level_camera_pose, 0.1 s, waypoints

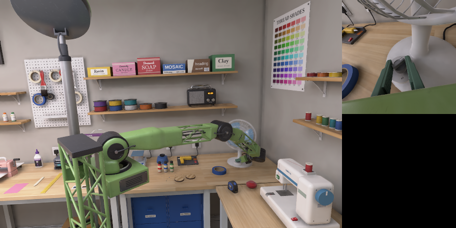R 535 733 1680, -45 47 76, 86 0 51, 31. Base. Camera 782, -1 18 98, 100 4 0
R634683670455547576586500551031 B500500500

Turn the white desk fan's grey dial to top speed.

R634683670460547579589500546000
